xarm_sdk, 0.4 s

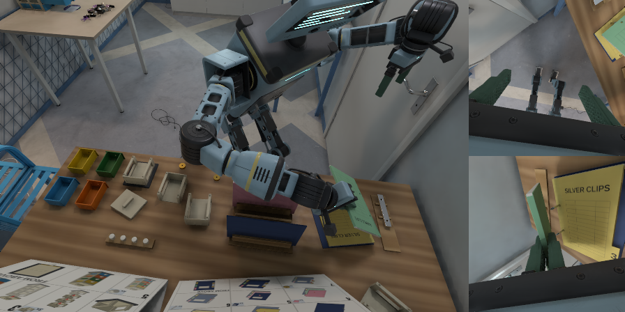R 639 -237 937, 35 70 -62, -34 -52 -78, 7. L 476 99 1115, 0 0 -100, 0 -100 0, 110. Base. Camera 696 -721 1583, -49 40 -78, 62 79 2
right.set_servo_cartesian([638.7, -236.8, 936.9, -128.5, 2.9, -29.2])
right.set_gripper_position(52)
left.set_servo_cartesian([475.7, 98.7, 1115.1, 180.0, 0.0, 0.0])
left.set_gripper_position(850)
base.move(0.0, 0.0, 0.0)

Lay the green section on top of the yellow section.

right.set_servo_cartesian([639.0, -236.4, 920.9, -128.4, 3.0, -29.1])
right.set_gripper_position(1)
left.set_servo_cartesian([475.4, 98.9, 1114.9, 180.0, 0.0, 0.0])
